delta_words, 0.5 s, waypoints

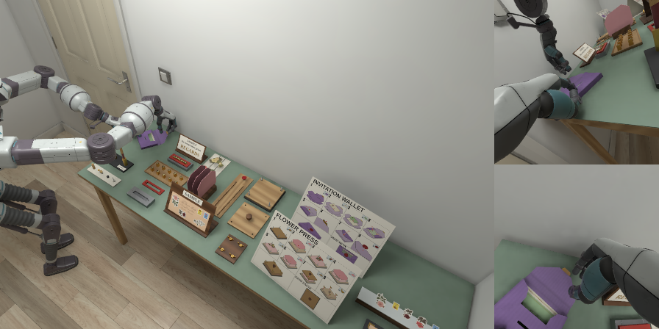R -454 1401 1584, -20 97 -16, 78 25 57, 27, tips 22 34 153, 30 82 155, 6 82 155. L -691 1462 1584, 31 95 1, -95 31 -4, 0, tips 45 -96 117, 40 -137 149, 8 -50 80. Base. Camera 1466, 3 73 68, 100 -4 0

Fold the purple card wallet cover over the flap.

R right 8 down 13 away 3 tipaway 0 open 1t500500500i500500500m500500500 L down 1 tipaway 0t500500500i499504502m500501501
